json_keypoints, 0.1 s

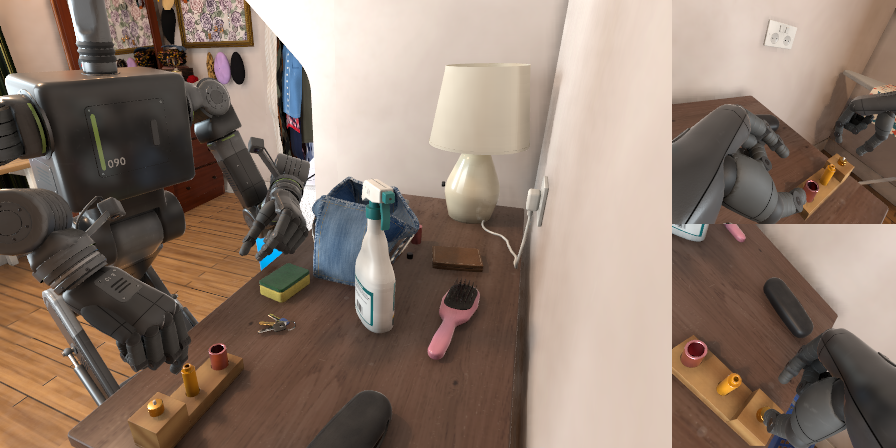R 502 -228 114, 0 0 -100, 90 44 0, 18, tips 15 24 124, 15 70 125, 6 44 75, -10 40 66, -21 39 59. L 448 -13 162, -3 -84 -54, -97 16 -19, 22, tips 15 -21 124, 15 -72 126, 6 -43 75, -10 -40 66, -21 -39 60. Base. Camera 925 -401 472, -56 72 -40, 79 61 -2
{"right": {"points": [501.8, -228.7, 233.8, 484.8, -236.6, 113.8, 518.5, -219.9, 113.8], "thumb": [14.7, 24.0, 124.3], "index": [15.1, 69.7, 125.3], "middle": [6.5, 43.7, 74.7], "ring": [-10.1, 39.8, 65.7], "little": [-21.1, 39.4, 59.1]}, "left": {"points": [452.6, 88.5, 226.7, 428.3, -9.4, 158.5, 468.6, -16.2, 166.5], "thumb": [15.3, -21.0, 124.4], "index": [15.5, -71.9, 125.6], "middle": [6.1, -43.5, 74.7], "ring": [-9.8, -39.8, 66.0], "little": [-21.3, -39.0, 59.8]}, "base": [0.0, 0.0, 0.000]}

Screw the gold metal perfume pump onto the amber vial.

{"right": {"points": [505.8, -245.9, 216.4, 488.9, -253.9, 96.4, 522.3, -236.7, 96.4], "thumb": [14.6, 24.1, 124.3], "index": [14.9, 70.0, 125.3], "middle": [6.4, 43.7, 74.7], "ring": [-10.2, 39.7, 65.6], "little": [-20.8, 39.4, 59.2]}, "left": {"points": [473.6, 41.3, 203.0, 442.9, -58.5, 140.3, 483.7, -65.7, 145.7], "thumb": [15.2, -21.1, 124.5], "index": [15.3, -72.1, 125.6], "middle": [6.2, -43.5, 75.1], "ring": [-9.9, -39.8, 65.8], "little": [-20.9, -39.7, 59.5]}, "base": [0.1, -0.1, 0.000]}
